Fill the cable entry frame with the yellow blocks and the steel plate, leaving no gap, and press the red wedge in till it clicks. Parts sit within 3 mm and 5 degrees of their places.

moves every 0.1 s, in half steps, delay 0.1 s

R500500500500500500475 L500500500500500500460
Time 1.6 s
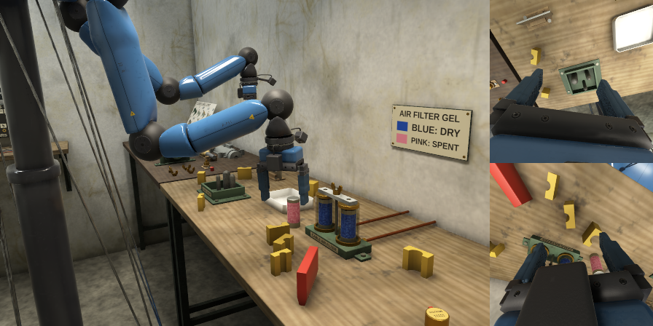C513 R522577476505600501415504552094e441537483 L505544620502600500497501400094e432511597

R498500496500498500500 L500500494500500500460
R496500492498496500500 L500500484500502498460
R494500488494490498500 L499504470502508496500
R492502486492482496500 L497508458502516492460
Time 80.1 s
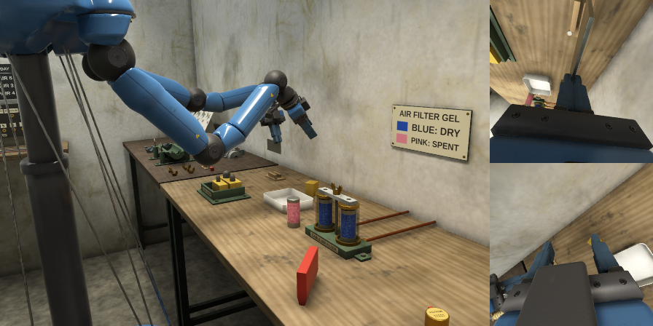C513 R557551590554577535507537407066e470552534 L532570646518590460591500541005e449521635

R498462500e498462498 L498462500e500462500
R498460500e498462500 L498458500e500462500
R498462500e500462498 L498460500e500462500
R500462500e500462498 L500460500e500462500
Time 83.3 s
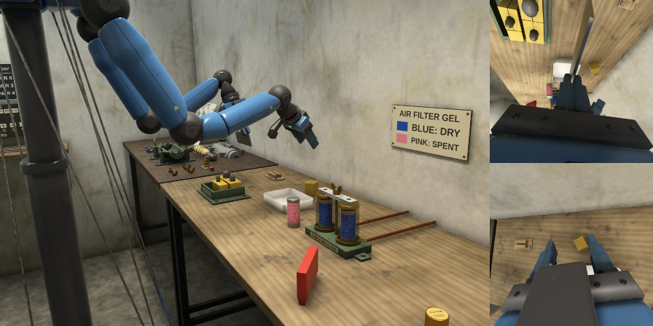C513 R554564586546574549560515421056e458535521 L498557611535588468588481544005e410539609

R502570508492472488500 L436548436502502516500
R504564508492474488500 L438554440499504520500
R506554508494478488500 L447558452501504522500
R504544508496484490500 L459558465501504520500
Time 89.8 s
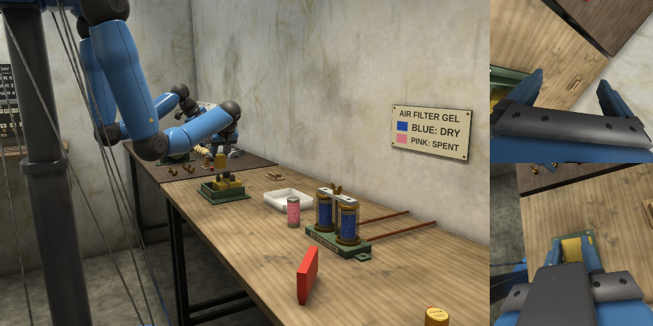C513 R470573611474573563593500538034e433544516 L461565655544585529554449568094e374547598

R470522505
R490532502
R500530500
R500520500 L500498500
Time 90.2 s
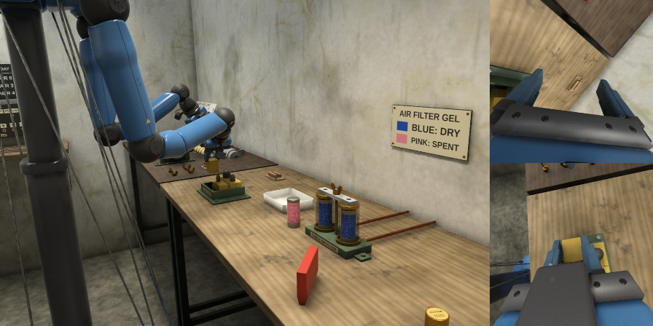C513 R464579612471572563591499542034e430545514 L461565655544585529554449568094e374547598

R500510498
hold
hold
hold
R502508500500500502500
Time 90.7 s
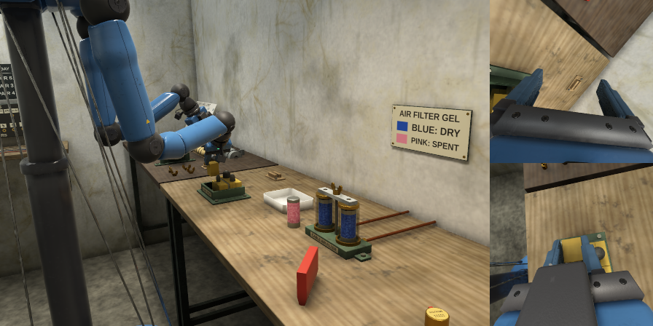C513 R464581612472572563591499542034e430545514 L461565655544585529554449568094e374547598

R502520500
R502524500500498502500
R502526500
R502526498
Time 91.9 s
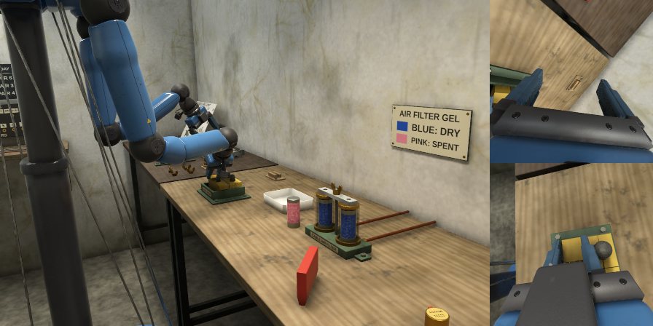C513 R465595612470572563591501542034e431545514 L461565655544585529554449568094e374547598

hold
hold
R500500500500500500510
R500500500500500500508
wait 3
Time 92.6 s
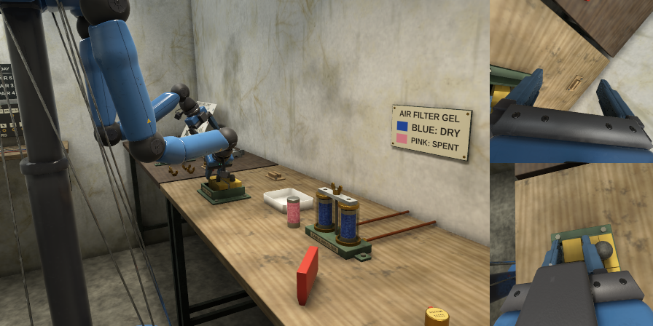C513 R465595612470572563591501542042e431545514 L461565655544585529554449568094e374547598

hold
hold
hold
R500490500
R500478500
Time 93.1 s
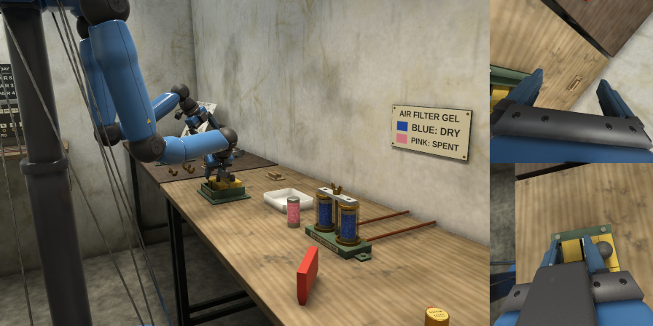C513 R465595612470572563591501542042e431545514 L461565655544585529554449568094e374547598

R500464498
R500456496
R507460480498502500500
R513470460498504500500
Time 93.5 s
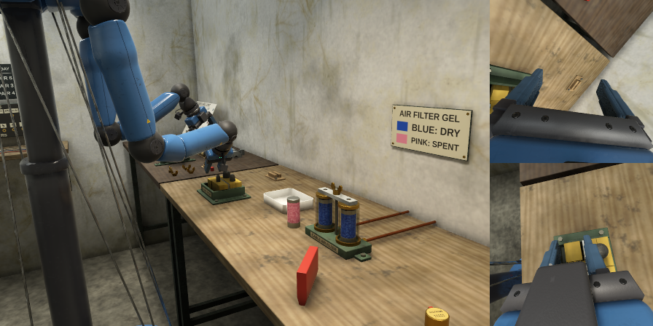C513 R465587612470572563591501542042e431545514 L461565655544585529554449568094e374547598

R524480437498506500500
R530484417498510498500
R535488405496512496500
R537490399494514496500
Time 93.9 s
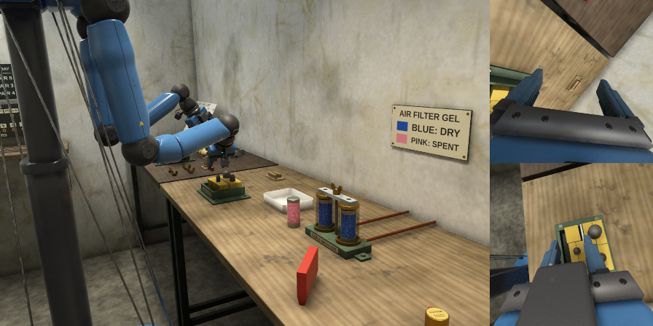C513 R470582598474573563593500537042e427546507 L461565655544585529554450568094e374547598

R537494399492514496500
R537496399490514496500
R539498397488514496500
R539498397488514494500
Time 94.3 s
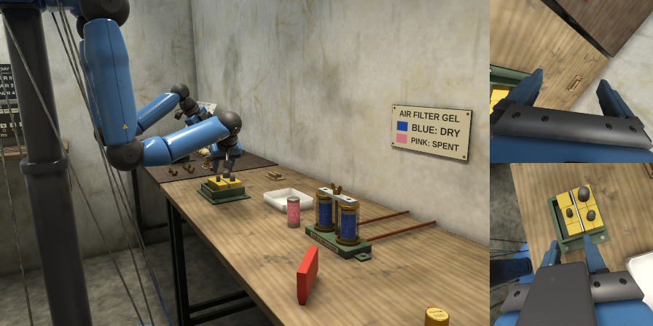C513 R478580576483577562596499527042e419547500 L461565655544585529554449568094e374547598

R539498397486516494500
R539500395484516494500
R539500395484514494500
R539500395482514493500
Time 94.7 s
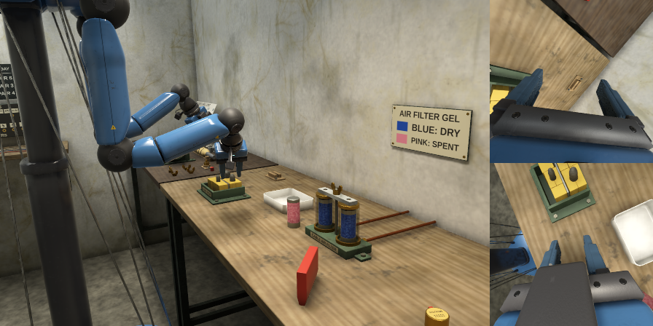C513 R486580553493583555599497516042e415546499 L461565655544585529554449568094e374547598

R539502393480514495500
R539502393480514495500
R539502393480516495500 L500500500
R539502393478516497500
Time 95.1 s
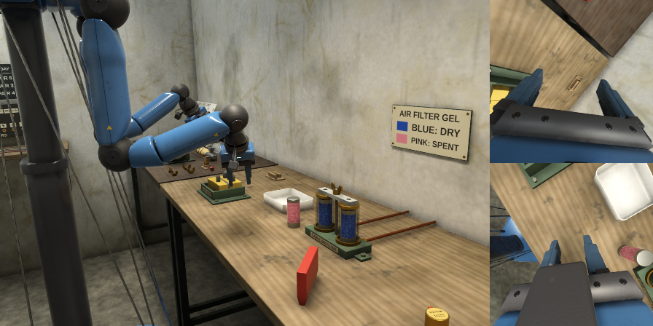C513 R494580530502590544600495506042e416546500 L461565655544585529554449568094e374547598

R539502393478514499500
R539500391480514499500
R537500391480514499500
R537502393480514501500
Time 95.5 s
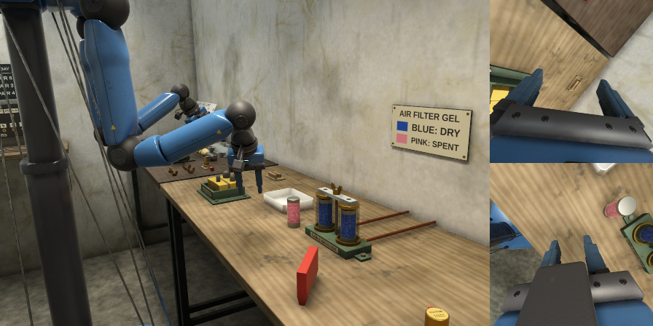C513 R503580503508595529600494494042e424546499 L461565655544585529554449568094e374547598

R537502393482514503500
R537502393482514503500
R537502393482514503500
R537500393484514504500
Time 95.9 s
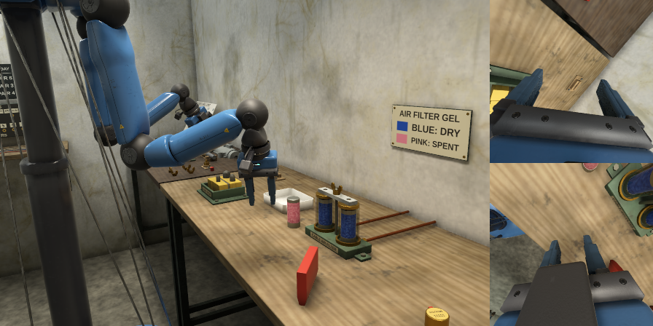C513 R510580483508598517599495486042e432545496 L461565655544585529554449568094e374547598

R535500391486514504500
R535502393488514506500
R535502395490514506500
R537502395490514506500
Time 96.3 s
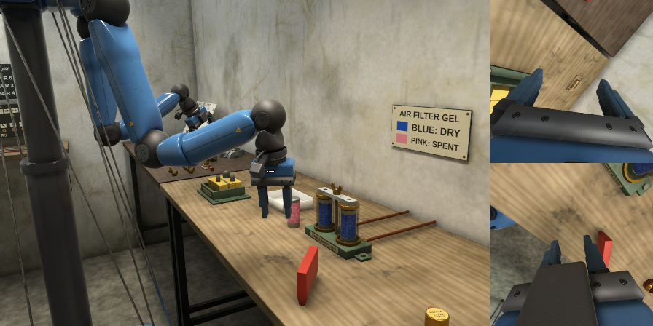C513 R517581460505600507597497476042e444542488 L461565655544585529554449568094e374547598

R535504399492514506500
R531504409494512504500
R524504425496508504500
R520504441496504502500
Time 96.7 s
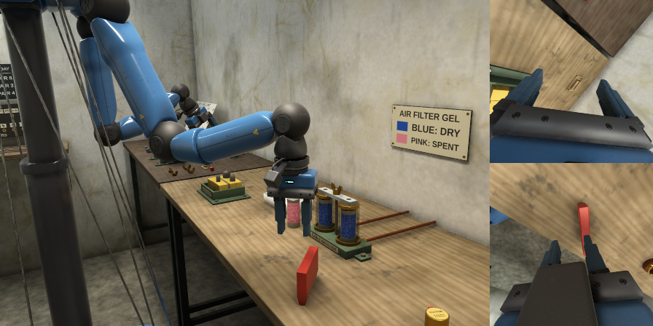C513 R524582436501600501594500465042e458534476 L461565655544585529554449568094e374547598

R513504462
R507506478498502500500
hold
hold
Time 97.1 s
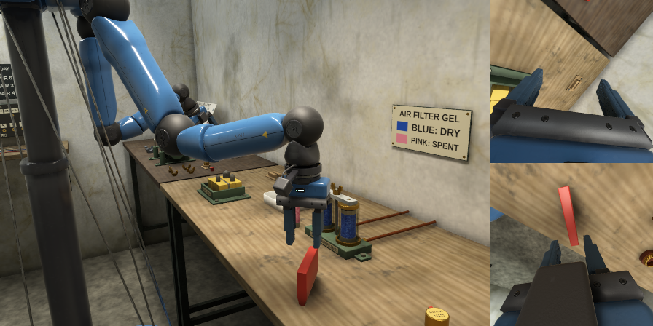C513 R527583429500600500593500464042e460532472 L461565655544585529554449568094e374547598

hold
hold
R500514500
R500528500
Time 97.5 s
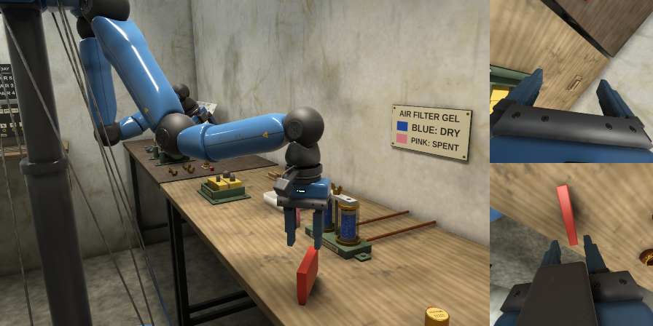C513 R527583428500600500593500464042e460532472 L461565655544585529554449568094e374547598

R500540498500498500500
R500544498
R500542500
R500534500
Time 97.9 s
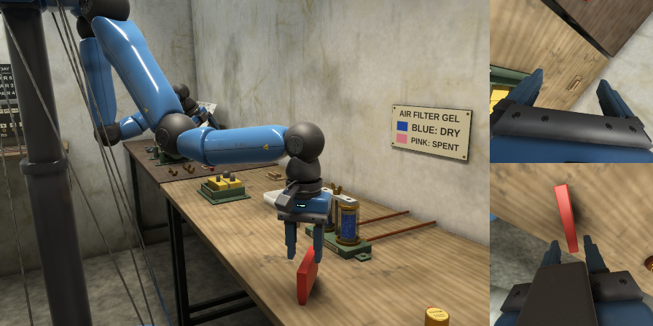C513 R527591428500600500593500464042e460532472 L461565655544585529554449568094e374547598

R500524500
R500514500
R500506500
hold
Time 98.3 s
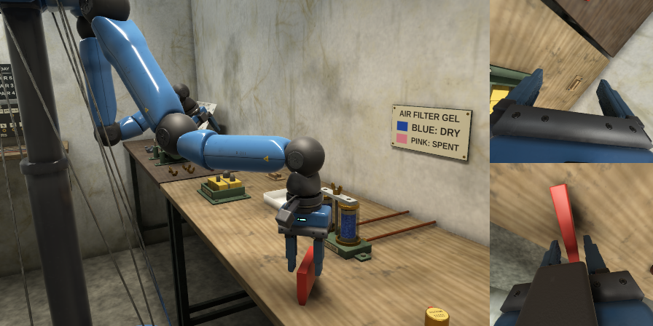C513 R527597428500600500593500464042e461531472 L461565655544585529554449568094e374547598

hold
R500498500500500500460
R498500500500500500460
R498500500500500500460
hold
R500498500500500500467
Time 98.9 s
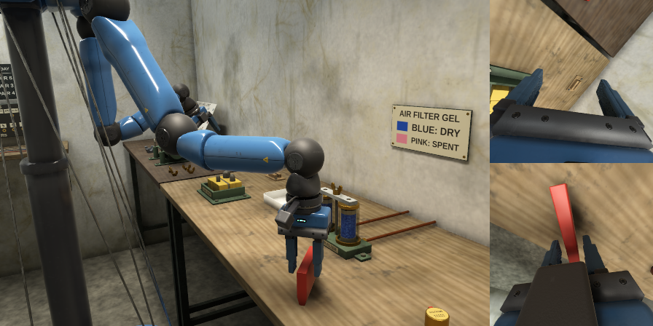C513 R527597428500600500593500464032e460532472 L461565655544585529554449568094e374547598

hold
hold
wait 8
R500492500e500494500 L500496500e500494500
R500480500e500482500 L500482500e500482500
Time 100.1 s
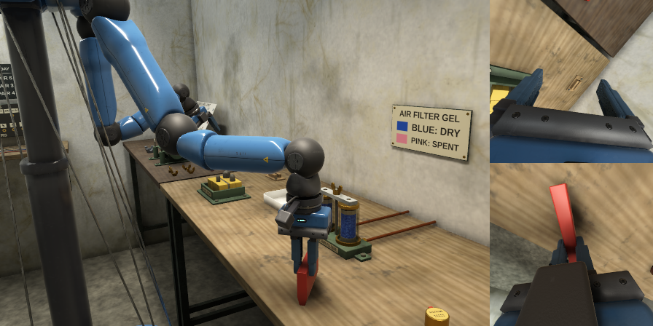C513 R527597428500600500593500464019e460531472 L461565655544585529554449568094e374546598

R500468500e500470500 L498470500e500470500
R500466500e500466500 L498468500e500466500
R498474500e500474500 L498478500e500474500
hold
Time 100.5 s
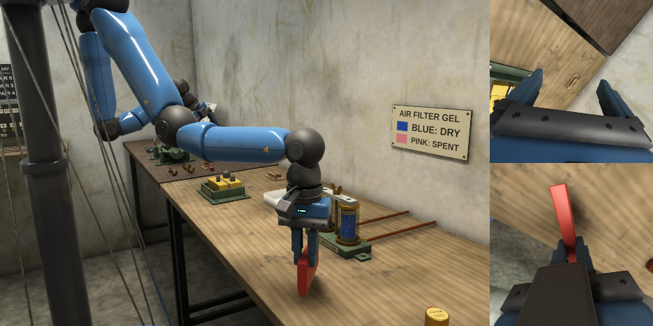C513 R527592428500600499593500464019e461526472 L461560655544585529554449568094e374541598

hold
hold
hold
hold
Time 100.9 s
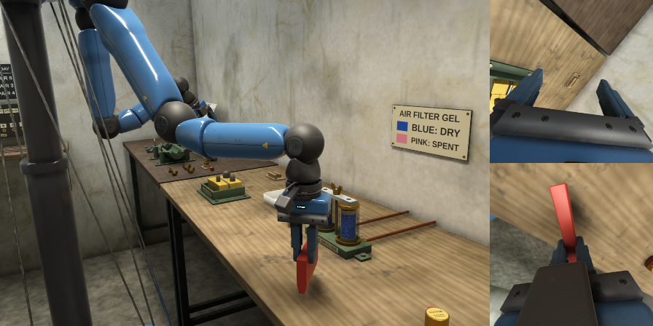C513 R527591428500600499593500464019e460525472 L461559655544585529554450568094e374540598

R498488504
R496480512
R489476530500498498500
R481474551500496496500
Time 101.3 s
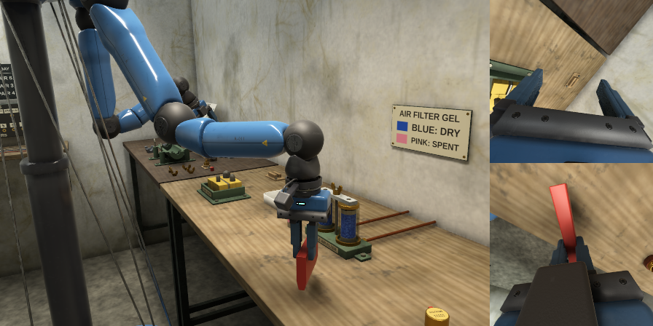C513 R527589429500600499593500464019e460526473 L461559655544585529554449568094e374540598

R474474571498492492500
R468476587496488490500
R465480593496486490500
R465482595496486490500
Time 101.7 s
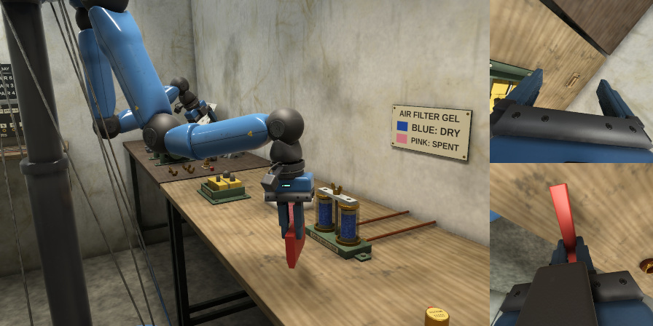C513 R521583444505600497595494470019e448533484 L461559655544585529554449568094e374540598

R465484595498486490500
R465486595500486490500
R467488597500486492500
R465488597502484492500
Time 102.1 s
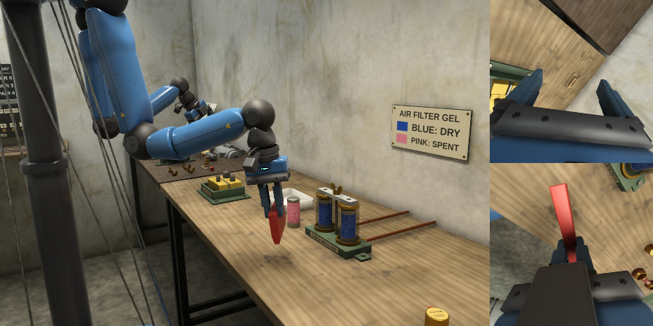C513 R514580465514599496597486481019e433539495 L461559655544585529554449568094e374540598

R465488597504484494500
R465490599504486494500
R465490599504486496500
R463490599506484496500
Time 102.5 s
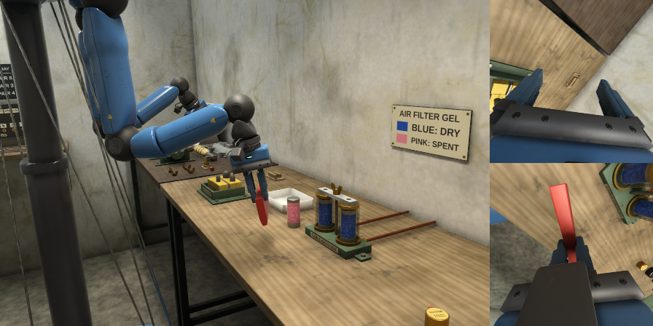C513 R506578487519598499598481492019e419540500 L461559655544585529554449568094e374540598

R463492599508484498500
R465492599508486500500
R465492599508486500500
R463492601508484502500
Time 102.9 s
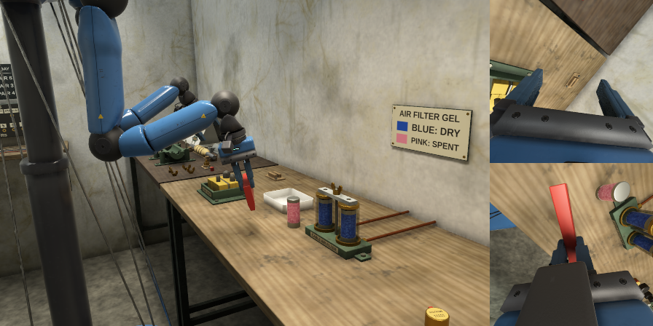C513 R498576509520598505598479502019e409539499 L461559655544585529554449568094e374540598

R463492601508484504500
R463494601506484506500
R463494601506484506500
R461494601506486508500
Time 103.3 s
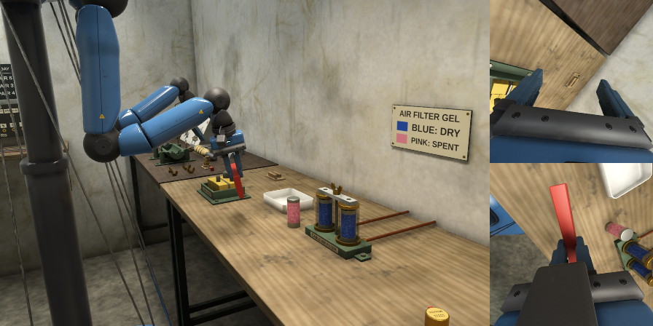C513 R490574530517598511597482513019e409539496 L461559655544585529554449568094e374540598

R461494599504486508500
R463494599502484508500
R461496599500484510500
R461496601498486510500
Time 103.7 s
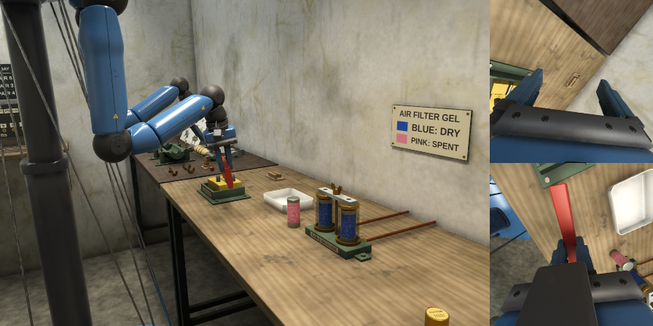C513 R480573555509599514596487525019e417540499 L461559655544585529554449568094e374540598

R461496601496486510500
R463496599494484510500
R465496593494486508500
R468498585494488506500
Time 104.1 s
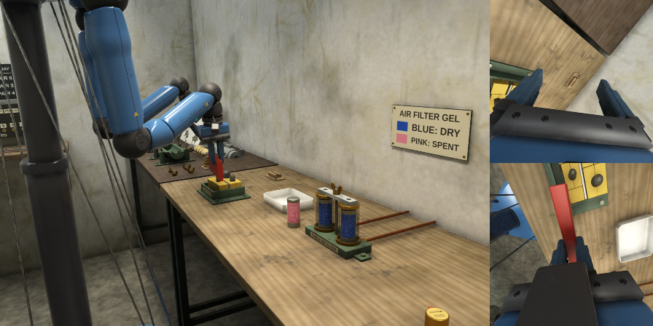C513 R472572576501599510593495536019e426539511 L461559655544585529554449568094e374540598

R472502569496492506500
R478506553498496504500
R489518532
R498530512500498500500
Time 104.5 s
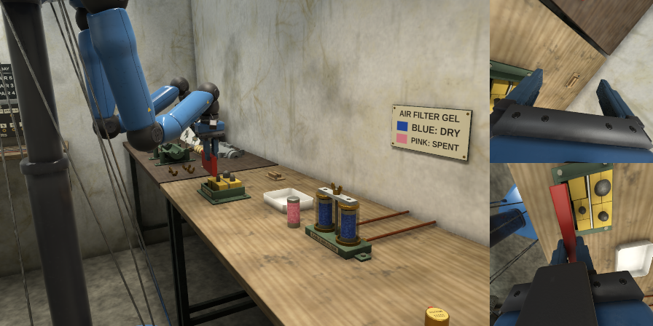C513 R466574590498600507591499541019e430537519 L461559655544585529554449568094e374540598

R500528502
R500520500
hold
hold
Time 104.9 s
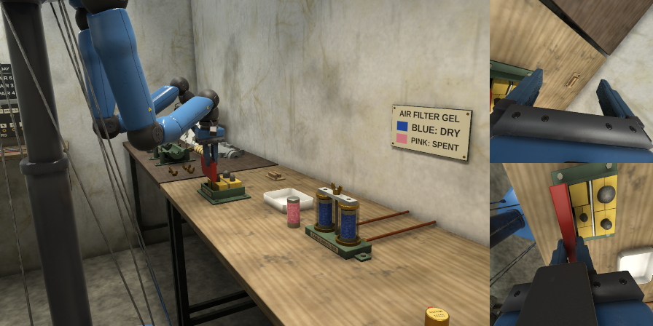C513 R466580590498600507591499542019e429537518 L461559655544585529554449568094e374540598

R500498500
hold
R500502500
R498512500
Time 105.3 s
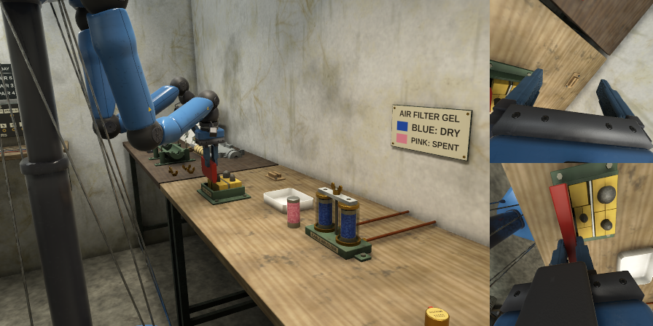C513 R466580591498600507591499542019e429537518 L461559655544585529554449568094e374540598

R498522500500500502500
R498524500
R500520500
R502516500500500500500
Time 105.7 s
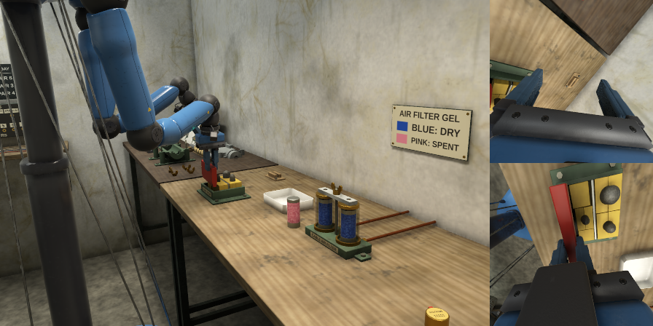C513 R466584591497600506591500542019e429537518 L461559655544585529554449568094e374540598

R504512502
R504510502
R504508500
R502504498500500500500
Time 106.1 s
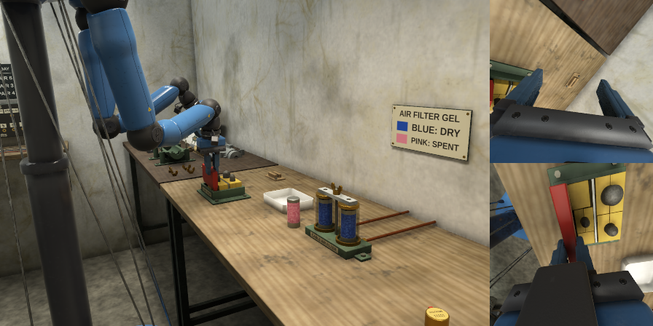C513 R467588591497600506591500542019e429537518 L461559655544585529554449568094e374540598

R500504496498500498500
R500504500494500496500
R498506504492500496500
R500514504492500498500
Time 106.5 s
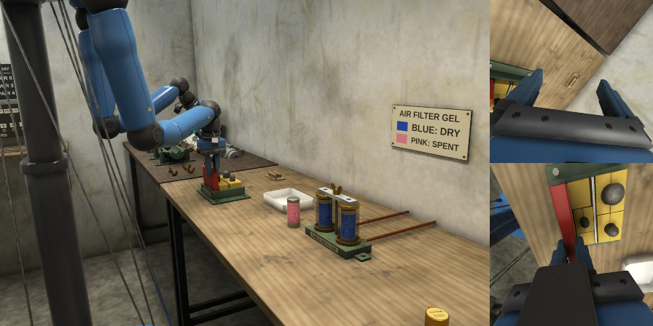C513 R467589591498600504591500542019e429537519 L461559655544585529554449568094e374540598

R500520504494500498500
R500520502
R498520500
R498516500
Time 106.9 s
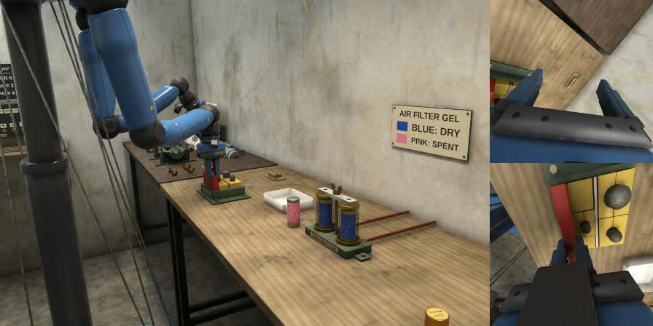C513 R467593592500600499591500542019e430537521 L461559655544585529554449568094e374540598

R500510500
R500506500
hold
hold
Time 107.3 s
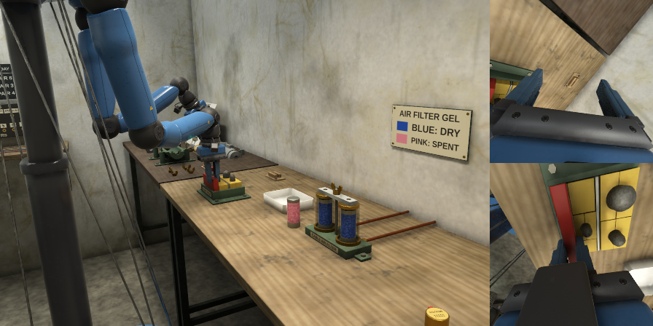C513 R467595592500600500591500542019e430537521 L461559655544585529554449568094e374540598

hold
R500510498
R500518498
R500522498
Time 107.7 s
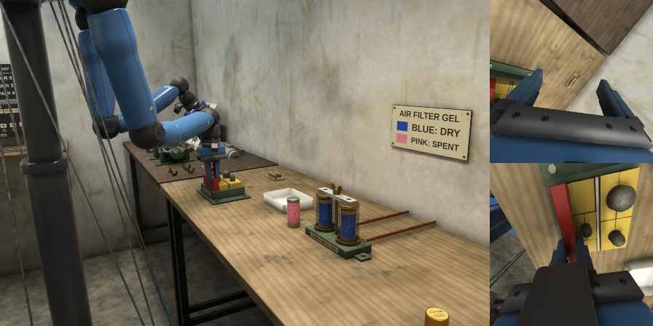C513 R467595592500600500591500542019e430537521 L461559655544585529554449568094e374540598

R500526498 L502500502
R500530498
R500532498
R500534498
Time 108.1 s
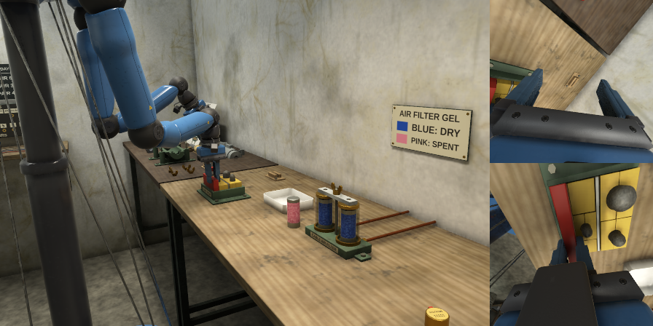C513 R467595592501600500591499542019e430536521 L460558655544585529553449567094e374540598

R500532498
R500522498
R500512498
R500504498
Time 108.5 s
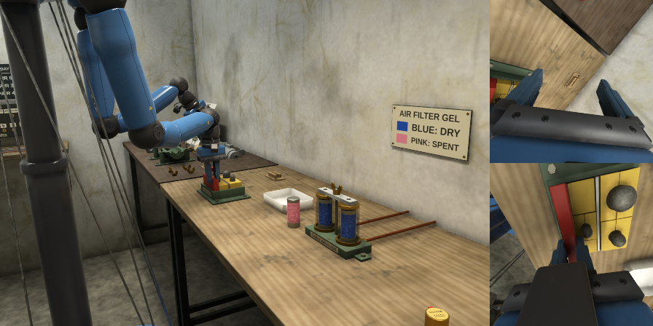C513 R467596592500600500591500542019e430537521 L461559655544585529554449568094e374540598

R500498498
R500496498
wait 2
R500496498498500502510
R500496500498500502508
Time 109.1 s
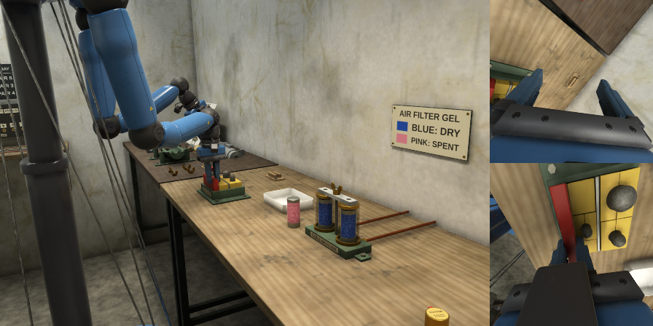C513 R467596592500600500591500542019e430537521 L461559655544585529554449568094e374540598

hold
R500496498500500500500
hold
hold
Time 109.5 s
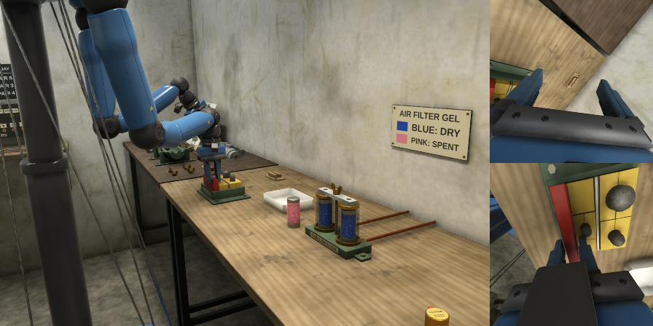C513 R467595592500600500591500542027e430537521 L461559655544585529554449568094e374540598

hold
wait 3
R500494500
R500484500
R500470500
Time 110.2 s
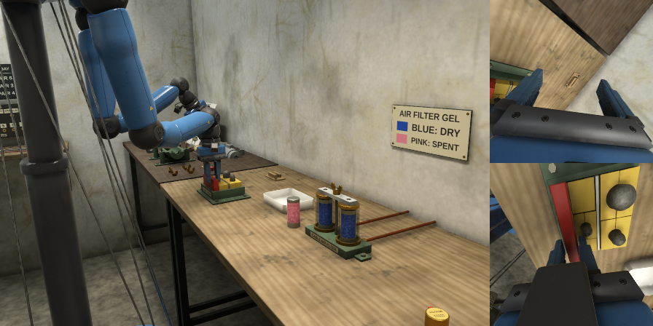C513 R467595591500600500591500542027e430537521 L461559655544585529554449568094e374540598

R500454500500502498500
R510448492504506494500
R525456481508512490500
R541468463510518484540
